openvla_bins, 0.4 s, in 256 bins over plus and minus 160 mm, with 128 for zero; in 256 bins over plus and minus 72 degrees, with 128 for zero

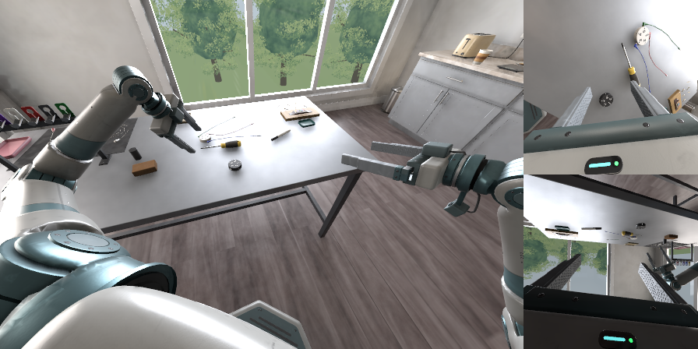R 269 -59 465, -55 -29 78, -83 31 -47, 128. L -260 -136 672, 24 34 91, 12 -94 31, 86. Camera 1396, 0 -69 -72

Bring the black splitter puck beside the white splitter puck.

128 128 128 128 128 128 255 167 145 148 131 154 197 172
